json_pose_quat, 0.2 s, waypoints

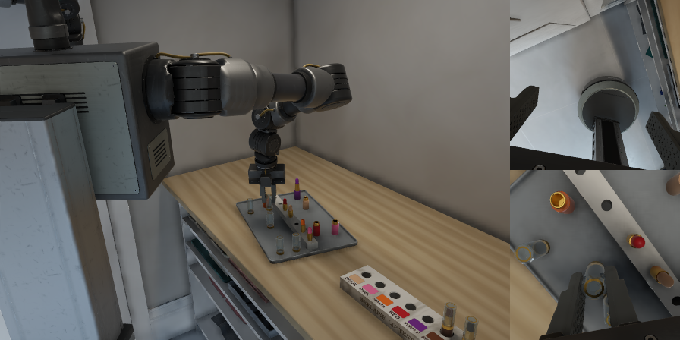R 500 -346 78, 18 0 -98, -3 -100 0, 21. L 578 257 435, 0 0 -100, 0 -100 0, 110. Camera -712 -467 675, 92 12 -38, 11 -99 -5
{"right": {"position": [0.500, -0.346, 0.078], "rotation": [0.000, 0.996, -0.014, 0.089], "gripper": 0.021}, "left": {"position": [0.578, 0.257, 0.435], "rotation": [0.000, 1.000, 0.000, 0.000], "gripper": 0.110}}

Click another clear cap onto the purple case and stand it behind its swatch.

{"right": {"position": [0.547, -0.374, 0.111], "rotation": [0.005, 0.994, -0.061, 0.086], "gripper": 0.000}}
